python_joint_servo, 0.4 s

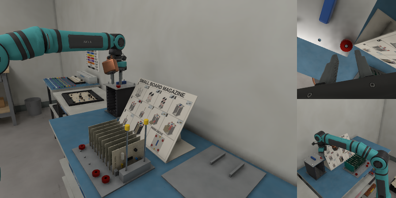R joints -4 7 82 0 90 153, 726 49 236, 1 0 -100, 52 -86 0, 35. Base. Camera 120 -718 463, 72 61 -32, 66 -75 4
arm.servo_j([-0.072, 0.114, 1.434, 0.004, 1.574, 2.671])
arm.gripper.move(0.035)
base.move(0.000, 0.000, 0.000)

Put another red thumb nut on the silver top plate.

arm.servo_j([-0.018, -0.073, 1.717, 0.025, 1.410, 1.852])
